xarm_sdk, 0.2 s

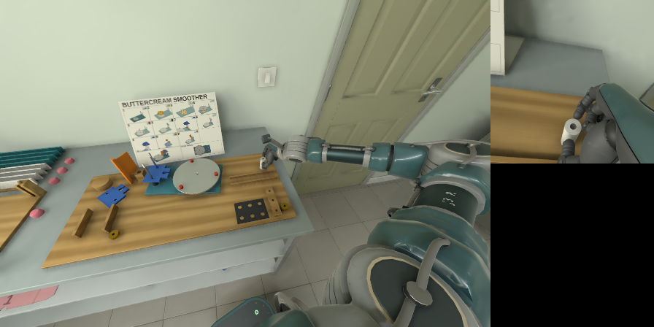R 525 -348 46, 24 37 -90, 84 -55 0, 18, tips 17 24 106, 17 70 108, 6 44 74, -10 40 66, -21 39 60. Base. Head -29 46. Camera 123 -44 552, 61 -33 -72, -48 -88 0
arm.set_servo_cartesian([524.5, -347.7, 46.2, 180.0, -26.2, 56.9])
arm.set_gripper_position(161)
arm.move_thumb(16.8, 23.7, 106.4)
arm.move_index(17.0, 70.0, 107.8)
arm.move_middle(6.1, 43.8, 74.2)
arm.move_ring(-9.9, 40.4, 66.0)
arm.move_little(-21.4, 39.3, 59.6)
base.move(0.0, 0.0, 0.0)
head.move(-28.7, 45.9)

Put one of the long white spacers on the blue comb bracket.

arm.set_servo_cartesian([524.7, -347.7, 46.4, 179.9, -26.0, 57.1])
arm.set_gripper_position(100)
arm.move_thumb(17.8, 28.7, 106.4)
arm.move_index(18.0, 65.0, 107.8)
arm.move_middle(6.1, 43.9, 73.8)
arm.move_little(-21.1, 39.3, 59.8)
base.move(-0.1, 0.2, 0.0)
head.move(-28.6, 45.9)
